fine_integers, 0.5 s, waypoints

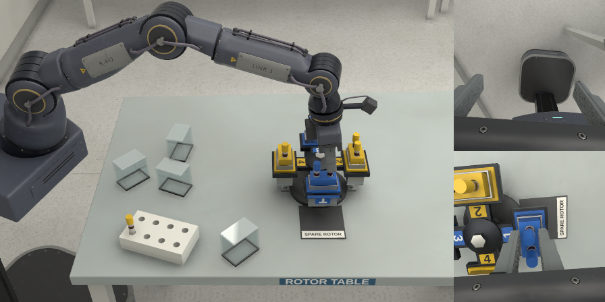R 246 -815 154, 5 -11 -99, -91 -42 0, 22. L 434 185 362, 0 0 -100, 0 -100 0, 110. Base. Camera -719 -1106 1015, 67 38 -64, 45 -89 -5
24615,-81528,15428,25872,-16491,1592,2153,43414,18528,36224,-31400,-2,36,11000,0,0,0

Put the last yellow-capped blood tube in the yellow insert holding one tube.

22020,-78126,18506,26294,-15940,1433,2553,43407,18547,36227,-31413,-1,18,11000,9,-12,-3
